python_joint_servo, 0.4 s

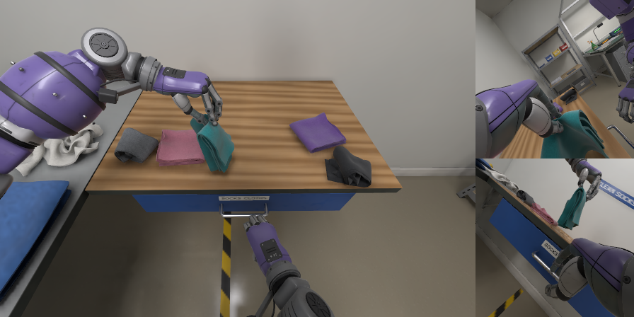R joints 9 29 -44 131 -40 -45 49, 343 -38 739, 44 11 -89, 84 30 45, 26, tips 15 26 124, 21 67 125, 4 68 125, -13 67 122. L joints 93 41 -54 87 118 -68 -57, 531 60 976, -1 -42 -91, 0 91 -42, 4, tips 15 -32 125, 22 -51 126, 3 -52 126, -13 -47 122. Torso joints 379. Base. Head 0 50. Camera 179 0 1254, 64 0 -77, 0 -100 0
right.servo_j([0.149, 0.515, -0.761, 2.279, -0.701, -0.791, 0.851])
right.gripper.move(0.026)
right.move_thumb(0.015, 0.026, 0.124)
right.move_index(0.021, 0.067, 0.125)
right.move_middle(0.004, 0.068, 0.125)
right.move_ring(-0.013, 0.067, 0.122)
left.servo_j([1.620, 0.721, -0.934, 1.522, 2.065, -1.187, -0.989])
left.gripper.move(0.004)
left.move_thumb(0.015, -0.032, 0.125)
left.move_index(0.022, -0.051, 0.126)
left.move_middle(0.003, -0.052, 0.126)
left.move_ring(-0.013, -0.047, 0.122)
torso.move(0.379)
base.move(0.000, 0.000, 0.000)
head.move(-0.001, 0.871)

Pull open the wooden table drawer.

right.servo_j([0.148, 0.426, -0.776, 2.243, -0.969, -0.853, 1.062])
left.gripper.move(0.000)
left.move_thumb(0.019, -0.066, 0.111)
left.move_index(0.019, -0.031, 0.117)
left.move_middle(0.005, -0.041, 0.120)
head.move(-0.002, 0.868)
